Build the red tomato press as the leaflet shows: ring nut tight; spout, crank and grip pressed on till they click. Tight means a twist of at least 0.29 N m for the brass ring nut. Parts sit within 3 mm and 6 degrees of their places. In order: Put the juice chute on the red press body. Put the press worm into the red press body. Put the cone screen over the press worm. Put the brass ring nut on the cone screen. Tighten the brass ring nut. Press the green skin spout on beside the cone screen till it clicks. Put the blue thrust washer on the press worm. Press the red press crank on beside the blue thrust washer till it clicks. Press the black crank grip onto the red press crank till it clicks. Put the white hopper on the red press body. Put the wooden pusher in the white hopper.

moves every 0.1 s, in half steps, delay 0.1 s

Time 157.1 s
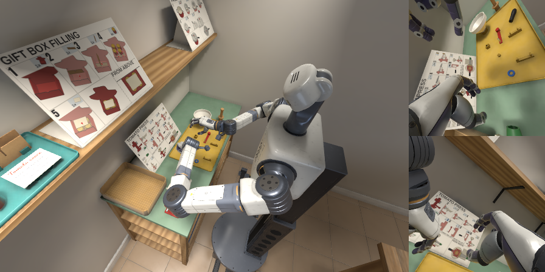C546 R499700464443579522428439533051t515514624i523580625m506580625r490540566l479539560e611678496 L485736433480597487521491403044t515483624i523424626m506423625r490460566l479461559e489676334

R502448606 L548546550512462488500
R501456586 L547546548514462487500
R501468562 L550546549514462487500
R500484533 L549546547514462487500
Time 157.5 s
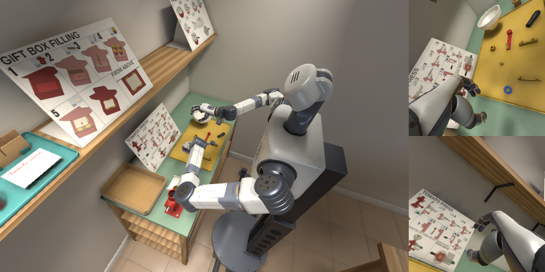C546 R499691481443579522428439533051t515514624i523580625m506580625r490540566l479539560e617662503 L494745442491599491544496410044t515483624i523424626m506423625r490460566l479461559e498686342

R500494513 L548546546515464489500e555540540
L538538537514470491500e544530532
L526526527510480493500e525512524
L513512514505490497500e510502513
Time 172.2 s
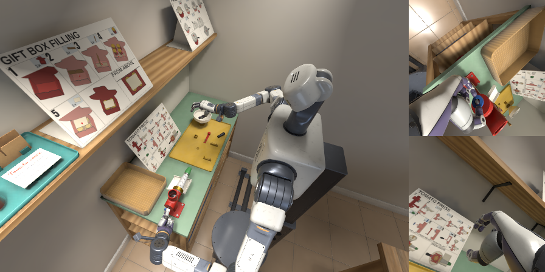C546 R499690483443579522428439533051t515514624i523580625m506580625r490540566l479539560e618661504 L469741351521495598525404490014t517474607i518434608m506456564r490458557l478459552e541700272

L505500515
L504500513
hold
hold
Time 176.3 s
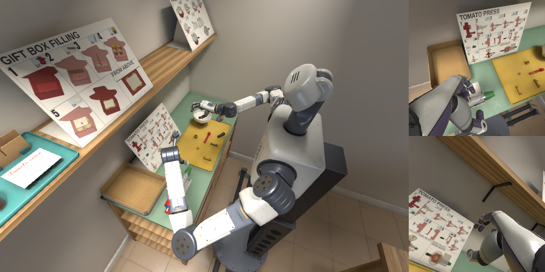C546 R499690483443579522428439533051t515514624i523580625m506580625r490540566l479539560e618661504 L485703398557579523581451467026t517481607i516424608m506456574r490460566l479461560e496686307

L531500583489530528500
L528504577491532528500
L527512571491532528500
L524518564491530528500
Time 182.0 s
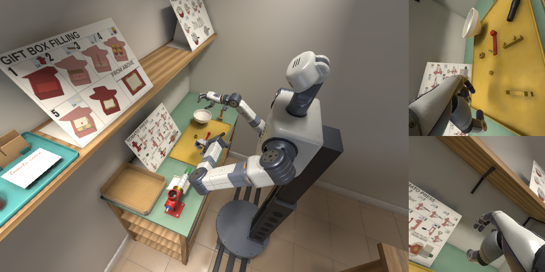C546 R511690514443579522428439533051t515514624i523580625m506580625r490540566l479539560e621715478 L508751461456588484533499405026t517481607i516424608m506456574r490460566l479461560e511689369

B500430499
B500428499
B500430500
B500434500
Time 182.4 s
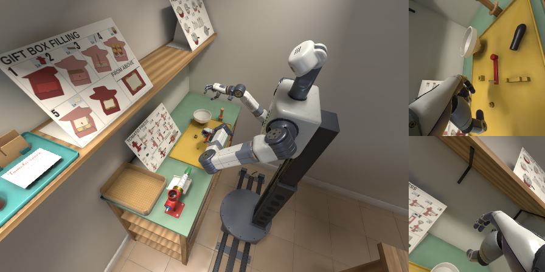C546 R522690542443579522428439533051t515514624i523580625m506580625r490540566l479539560e632715506 L519751489456588484532499405026t517481607i516424608m506456574r490460566l479461560e522689397

B501439500
B501444500
B500452500
B499460500
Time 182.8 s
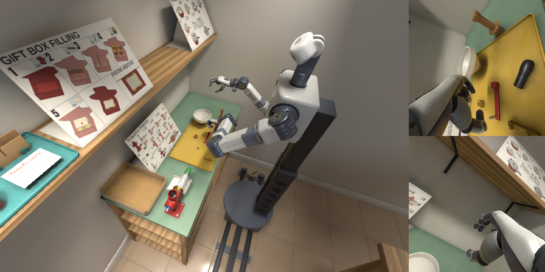C546 R531690565443579522428439533051t515514624i523580625m506580625r490540566l479539560e641715528 L528751512456588484532499405026t517481607i516424608m506456574r490460566l479461560e531689419

B500470500
B501479500
B500490500
hold
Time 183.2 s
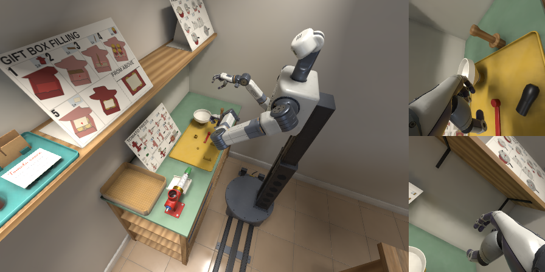C546 R535691574443579522428439534051t515514624i523580625m506580625r490540566l479539560e644715537 L531751521456588484532499405026t517481607i516424608m506456574r490460566l479461560e534689428

hold
hold
hold
hold
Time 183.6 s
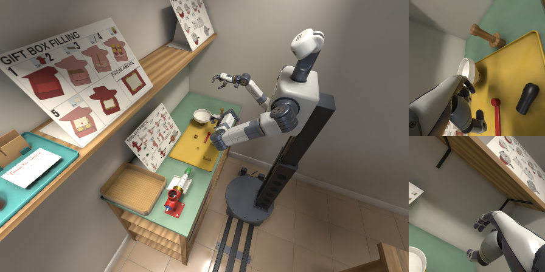C546 R534690573443579522428439533051t515514624i523580625m506580625r490540566l479539560e644715537 L531751520456588484532499405026t517481607i516424608m506456574r490460566l479461560e534689428

hold
Lt501503505i500496507m500500507
Lt502512514i502485516m499495526
Lt500522516i503476515m499471545
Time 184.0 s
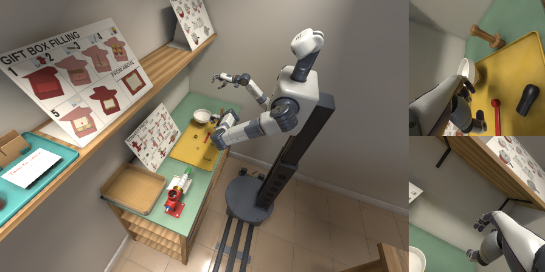C546 R534690573443579522428439533051t515514624i523580625m506580625r490540566l479539560e644715537 L531751520456588484532499405032t518485613i516419616m506457583r490460566l479461560e534689428

Lt498526511i507477509m500448543
Lt499520503i506489502m501447525
Lt498510499i505496500m501462506
Li502498500m501482500
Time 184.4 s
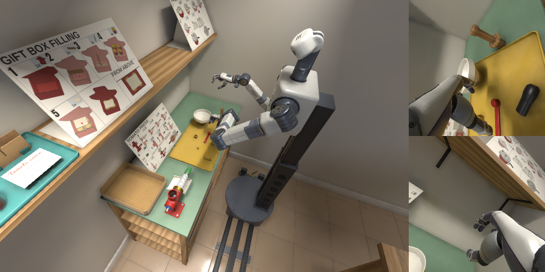C546 R534690574443579522428439533051t515514624i523580625m506580625r490540566l479539560e644715537 L531751520456588484532499405096t516511623i523399626m506401626r490460566l479461560e534689428

hold
hold
hold
hold
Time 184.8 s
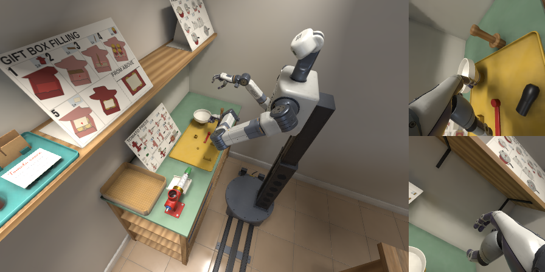C546 R534690573443579522428439533051t515514624i523580625m506580625r490540566l479539560e644715537 L531751520456588484532499405096t515512623i524394624m506394625r490460566l479461560e534689428

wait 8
L497510499t500483502i500515502m500511500
L496520500t500482502i500516502m500512500
L493532499t500484501i500514501m500511500
L491536500t500489500i500510500m500512500
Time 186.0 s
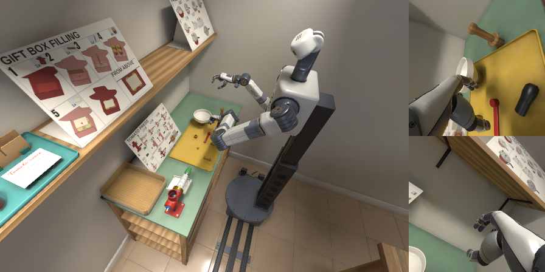C546 R534690573443579522428439533051t515514624i523580625m506580625r490540566l479539560e644715537 L530754520456588484532499405073t515495625i524409626m506405625r490460566l479461560e535690428

L491538500t500488500i500510500m500512500
L491536500501500502500t500493500i500510500m500512500
L490536498t500495500i500509500m500511500
L490534498t500497500i500505500m500505500
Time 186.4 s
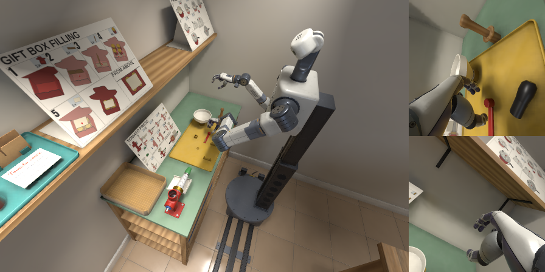C546 R534690573443579522428439533051t515514624i523580625m506580625r490540566l479539560e644715537 L529761520455588484533500405051t515486625i524421626m506419626r490460566l479461560e537692428

L492532497m500505500
L494530496t500499499i500502499m500502499e505504502
L495526498t501492499i500505499m500506499r500499498l500500498
L496516500t500499500i500500499m500501500r500499500l500501500
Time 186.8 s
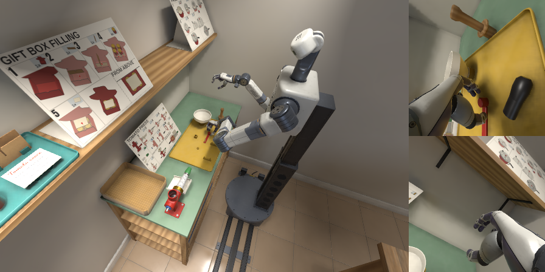C546 R534690573443579522428439533051t515514624i523580625m506580625r490540566l479539560e644715537 L527767520455588484533500405043t515482624i524425625m506424625r490460566l479461559e539693429

L497508499i500499500
L500502500r500500501l500500501
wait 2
Lt500495500i500504500m500505500
hold
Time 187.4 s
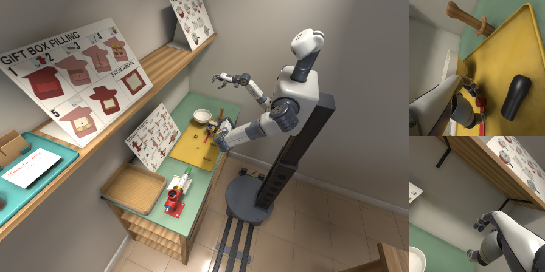C546 R534690573443579522428439533051t515514624i523580625m506580625r490540566l479539560e644715537 L527768520455588484532500405043t515482624i524424625m506424625r490459566l478461560e539694429

Lt500495500i500504500m500505500
Lt500495500i500504500m500505500
Lt500496500i500504500m500505500
Lt500496500i500504500m500505500
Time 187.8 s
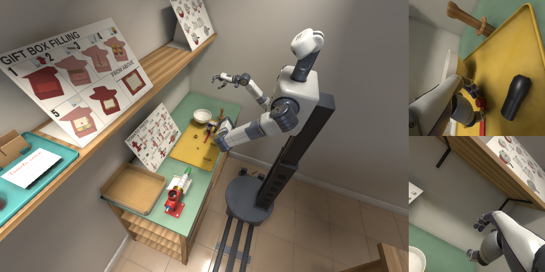C546 R534690573443579522428439533051t515514624i523580625m506580625r490540566l479539560e644715537 L527768520455588484532500405031t515476625i524430625m506431625r490459566l478461560e539694429

Lt500496500i500504500m500505500
Lt500495500i500504500m500505500
Lt500495500i500504500m500505500
Lt500495500i500504500m500500499
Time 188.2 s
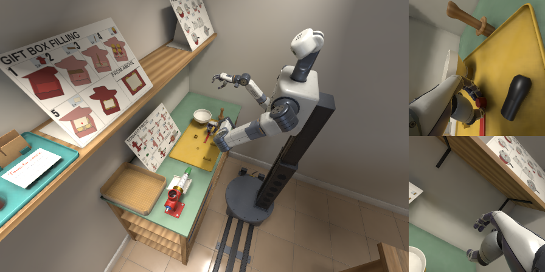C546 R534690573443579522428439533051t515514624i523580625m506580625r490540566l479539560e644715537 L527768520455588484532500405021t515471625i524435625m506436626r490459566l478461560e539694429

Lt500500499i500504500m500499499
Lt500501499i500502500
Lt500492498i499502499m500506499l501500499
Lt501485496i499504498m500508498r500500497l501500497
L500492500t501489498i499502499m500506499
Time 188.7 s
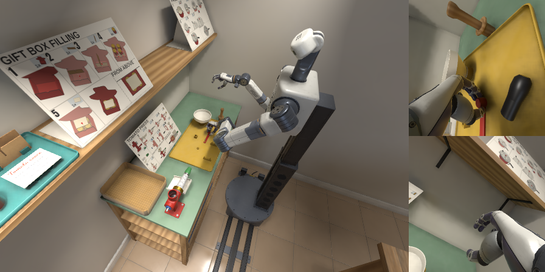C546 R534690573443579522428439533051t515514624i523580625m506580625r490540566l479539560e644715537 L527768520455588484532500405018t515471624i524437625m506437625r490459566l479461559e539694429

L500478500t501489497i499504499m499506498
L496460491499498494500t501487497i499505499m499507498r500500497l501500497
L488446475497494484500t500486496i499506498m499508497
L479440457492490475500t500485496i499507498r500500497e456462459
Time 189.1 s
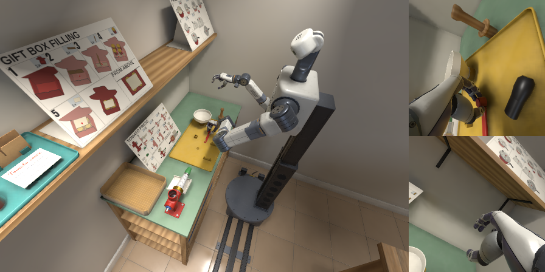C546 R534690574443579522428439533051t515514624i523580625m506580625r490540566l479539560e644715537 L527763519457589484533499406017t516469624i523436625m506437626r491460562l479461556e536691426

L475442443491488467500t500484495m500509496r499500497l500500498e453456452
L472448436488486461500t500482494i499508498m500510496l500500498e454456446
L472452432489486459500r500499497e460458444
L471450430491486458500r500499498l500499498
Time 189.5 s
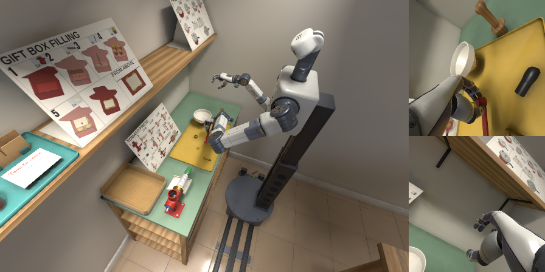C546 R534690573443579522428439533051t515514624i523580625m506580625r490540566l479539560e644715537 L523753508479595476539485409017t516469624i523437625m506437626r490460559l479461553e527683416

L469446426495486458500
L466444421500488458500
L467442416507488459500m500510495r500499499l500499499
L467444414514490460500
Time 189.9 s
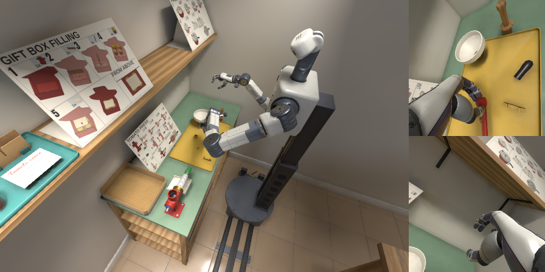C546 R534690574443579522428439533051t515514624i523580625m506580625r490540566l479539560e644715537 L518743493507596473540473413016t515469624i523437625m506437626r490459557l479460551e523676400

L467444414522492463500
L469448417528494466500r499499499l500499500
L470450419533494471500e526468392
L474452422534494473500
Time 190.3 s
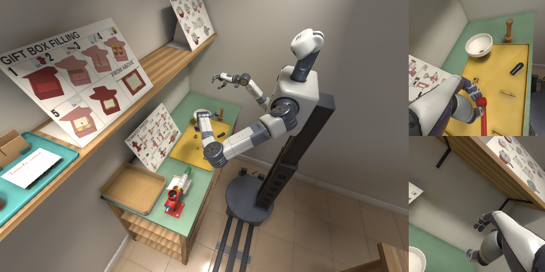C546 R534690573443579522428439533051t515514624i523580625m506580625r490540566l479539560e644715537 L513733478530595489539477411016t515469624i523437625m506437625r490458556l478459551e526670379

L474454424536494474500
L475454425537494476500
L473456424537494476500
L473456424535494476500
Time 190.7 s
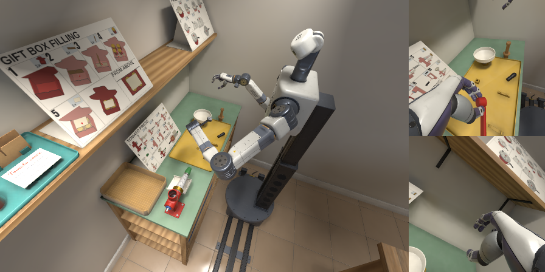C546 R534690573443579522428439533051t515514624i523580625m506580625r490540566l479539560e644715537 L509723464545588513540493409016t515469624i523437625m506437625r490458556l478458551e534666363

L475456425537494476500
L477454424538494477500
L476454423540492481500
L475454421540488490500
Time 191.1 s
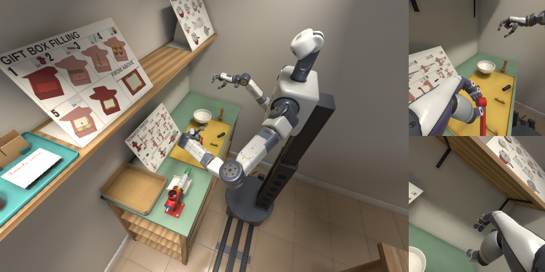C546 R534690573443579522428439533051t515514624i523580625m506580625r490540566l479539560e644715537 L504714451556575535544509410016t515469624i523437625m506437625r490458556l478458551e542665353

L478454422539484497500e546478452
L482454425538480502500e549482454
L484456430537478507500e553492459
L486462434534476510500e561506464
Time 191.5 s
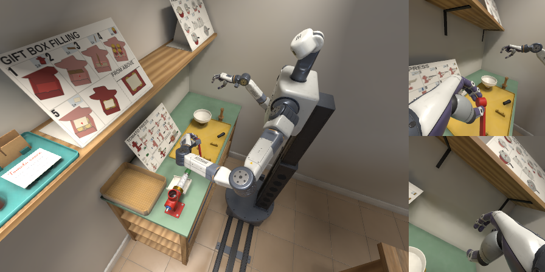C546 R534690573443579522428439533051t515514624i523580625m506580625r490540566l479539560e644715537 L500705437552562559553531421016t515469624i523437625m506437625r490458556l478458551e552662344

L487464440531476514500e560508469
L488466443530474517500e565516473
L490468447529474519500e566524480
L491470449527472520500e571544490
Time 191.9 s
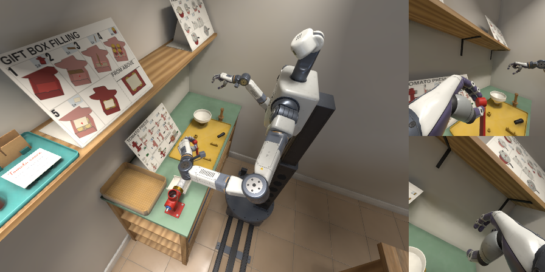C546 R534690573443579522428439533051t515514624i523580625m506580625r490540566l479539560e644715537 L496697426534552578561551440016t515469624i523437625m506437625r490458556l478458551e564665339

L489470450527472520500e575562504
L491470449527472518500e578580518
L491470449525472519500e573588532
L492474455522476518500e560580538
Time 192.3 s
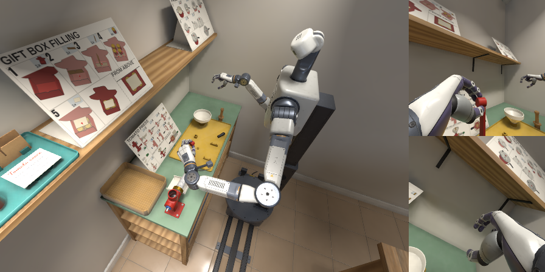C546 R534690573443579522428439533051t515514624i523580625m506580625r490540566l479539560e644715537 L494691417512540591562568462016t515469624i523437625m506437625r490458556l478458551e578678341

L493480466518482514500e541560536
L495488480511488508500
L497494493506494504500
hold
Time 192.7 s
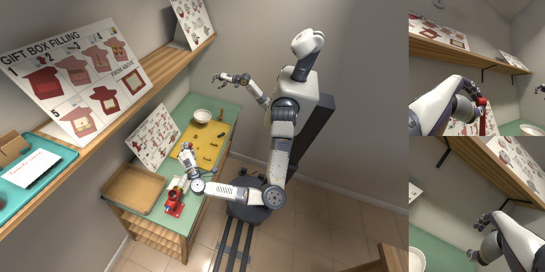C546 R534690573443579522428439533051t515514624i523580625m506580625r490540566l479539560e644715537 L492687411498531595560577476016t515469624i523437625m506437625r490458556l478458551e584686346

L501500502
hold
B500501500
B500507500
B500516500
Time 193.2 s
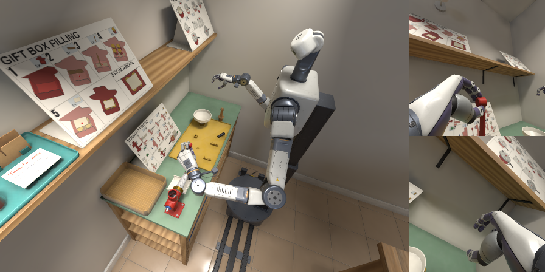C546 R534690573443579522428439533051t515514624i523580625m506580625r490540566l479539560e644715536 L492687411498530595560577477016t515469624i523437625m506437625r490458556l478458551e584687345

B500528500
B500539500
Lt502482494m499511495r500499500 B500549500
B500557501
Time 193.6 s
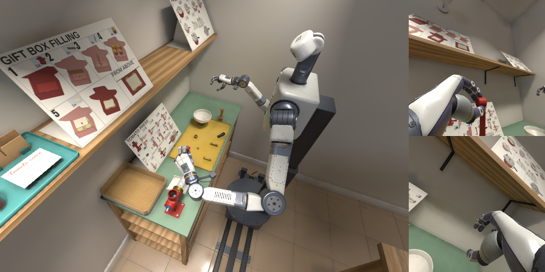C546 R530690562443579522428439534051t515514624i523580625m506580625r490540566l479539560e638715522 L487687399498531595559577477016t515469624i523437625m506437625r490457556l478458551e578687331

B500562501
B500566500
B500568500
B500569500
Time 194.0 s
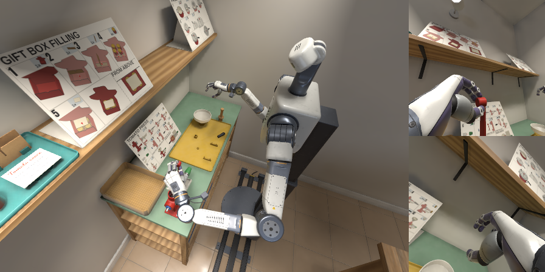C546 R520690537443579522428439533051t515514624i523580625m506580625r490540566l479539560e628715496 L478687374498530595560577477016t515469624i523437625m505438625r490457556l478458551e569687306

B500565501
B500560501
B500555500
B500546500
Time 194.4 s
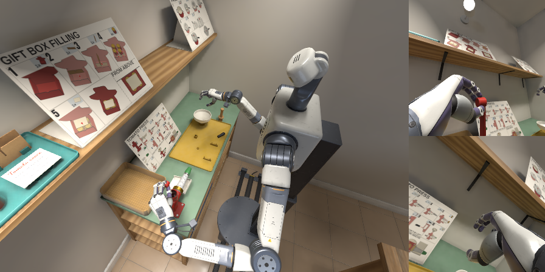C546 R510690511443579522428439533051t515514624i523580625m506580625r490540566l479539560e619715472 L468687348498530595560577477016t515469624i523437625m505438625r490457556l478458551e559687281

B500536500
B500525500
B500514500
hold
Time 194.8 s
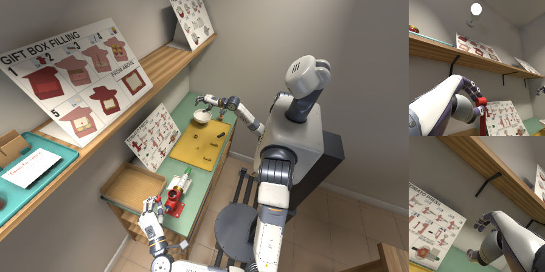C546 R505690497443579522428439533051t515514624i523580625m506580625r490540566l479539560e614715461 L462687334498530595560577477016t515469624i523437625m505438625r490457556l478458551e555687270

hold
Lt500482495
hold
hold
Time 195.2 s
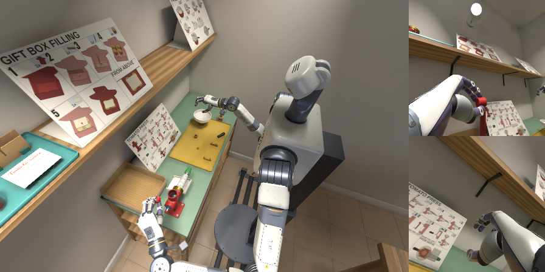C546 R505690498443579522428439533051t515514624i523580625m506580625r490540566l479539560e615715462 L463687336498530595560577477016t515469624i523437625m505438625r490457556l478458551e555687271

hold
hold
hold
hold
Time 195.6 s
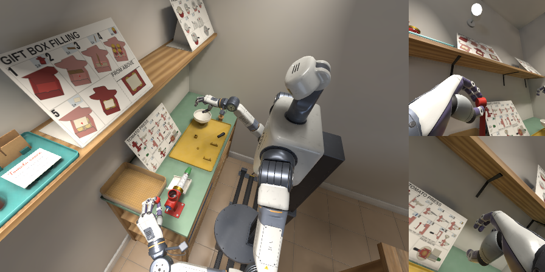C546 R505690498443579522428439533051t515514624i523580625m506580625r490540566l479539560e614715462 L463687335498530595560577477016t515469625i523438625m505438625r490457556l478458551e555687270

hold
hold
L500528500e501526521
L500558500e504550547
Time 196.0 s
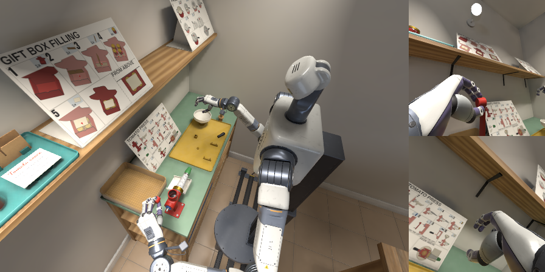C546 R505690498443579522428439533051t515514624i523580625m506580625r490540566l479539560e614715462 L463687335498530595560577477016t515469625i523438625m505438625r490457556l478458551e555688271

L501586502e503572572
L499598503e497574583
L499606503e490562578
L499608503
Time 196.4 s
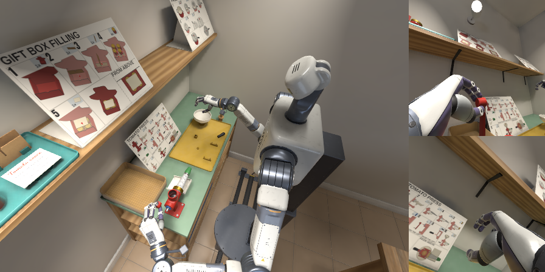C546 R505690498443579522428439533051t515514624i523580625m506580625r490540566l479539560e614715462 L463704335498530595560577477016t515469625i523438625m505438625r490457556l478458551e555701286

L501608502
L501610502
L501606502
L500602504
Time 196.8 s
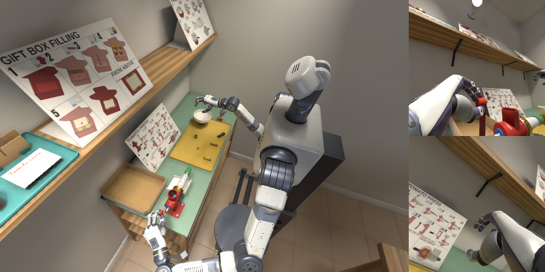C546 R505690498443579522428439533051t515514624i523580625m506580625r490540566l479539560e614715462 L463725335497530595560577477016t515469625i523438625m505438625r490457556l478458551e550706295

L505582515
L508558525
L511528528
L508510521e505502502
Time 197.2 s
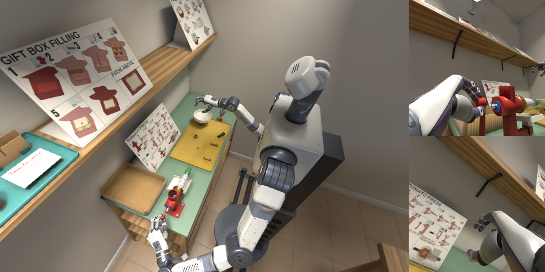C546 R505690498443579522428439533051t515514624i523580625m506580625r490540566l479539560e614715462 L464739338498530595560577477016t514469625i523438625m505438625r490457556l478458551e546708301

L506500513
hold
hold
hold
